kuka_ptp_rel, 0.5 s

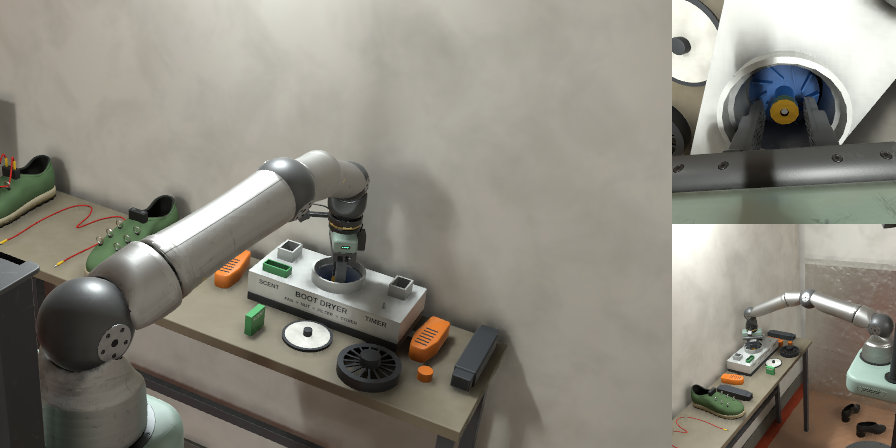R joints 13 76 28 44 -30 65 -111, 752 -38 72, 1 0 -100, 87 49 0, 39. Torso joints 566. Base. Camera -631 -595 975, 82 34 -46, 43 -90 10

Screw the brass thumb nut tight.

PTP_REL {A1 -0.14, A2 0.18, A3 0.03, A4 -0.46, A5 0.04, A6 0.32, A7 -0.36}
GRIP(0.1)
